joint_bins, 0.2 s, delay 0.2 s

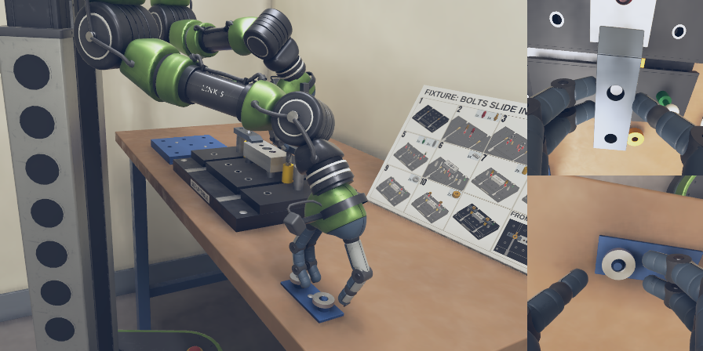R joints 30 -10 91 -18 -45 -151, 388 -428 47, 0 0 -100, -64 77 0, 46, tips 0 -32 145, 12 31 147, -12 31 147. L joints -50 -5 102 -39 -86 -106, 373 -20 145, 1 -1 -100, 91 42 0, 26, tips 0 22 145, 12 -22 146, -12 -22 146. Torso joints 795. Base. Camera 250 -1009 413, 6 94 -33, 100 -5 5

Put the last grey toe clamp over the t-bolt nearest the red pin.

128 128 128 128 128 128 93 128 128 128 128 128 128 128 128 128 128 128 125 128 130 130 24 128 128 128 128 128 128 128 128 128 128 128 128 128
